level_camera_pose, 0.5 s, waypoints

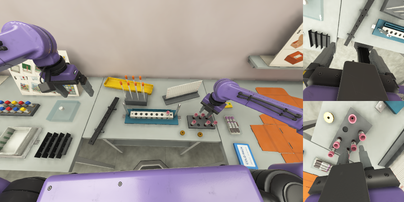R 304 558 295, 0 100 0, -69 -1 73, 31. L -301 357 280, 0 100 0, 100 0 5, 94. Base. Head -3 56. Camera 647, 0 83 56, 100 0 0
R576640324500600500431499573031 L425589320500600500600500505094 B500500500 E500500

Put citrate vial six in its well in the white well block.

R576646324500600500431499572031
